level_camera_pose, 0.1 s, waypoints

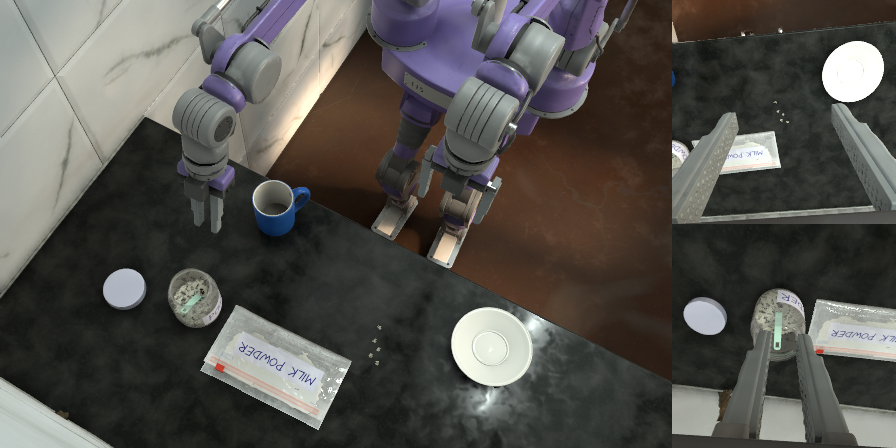R -201 1136 539, -10 97 -24, 91 0 -41, 21. L 187 991 504, 0 100 0, 87 0 -49, 80. Camera 1346, 1 90 43, 100 -1 0
R450784385490597476591500459021 L547748376500600500587500451080

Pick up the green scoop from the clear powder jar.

R447789379488596473591500459021
